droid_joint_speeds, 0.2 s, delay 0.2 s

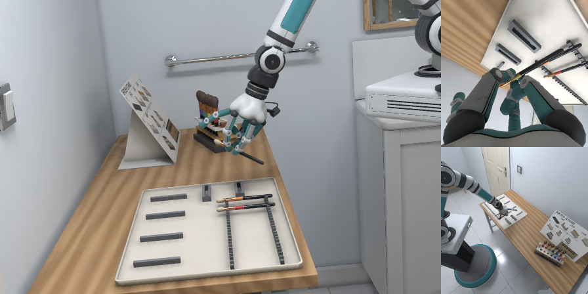R joints -46 27 120 -6 6 -68, 453 401 137, 32 31 -89, -52 84 11, 11, tips 0 -10 147, -20 7 93, 9 13 148, -9 13 148, -109 -35 131. Torso joints 722. Base. Camera -679 1520 571, 70 -66 -26, -70 -71 -10

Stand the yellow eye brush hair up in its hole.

[0.46, -0.04, 0.15, -0.07, -0.53, -0.13, 1.00, 0.000, 0.000, 0.000, 0.000, 0.000, 0.000, 0.000, 0.000, 0.000, 0.000, 0.000, 0.000, 0.000, 0.000, 0.000, 0.000, 0.000, 0.000, 0.00]
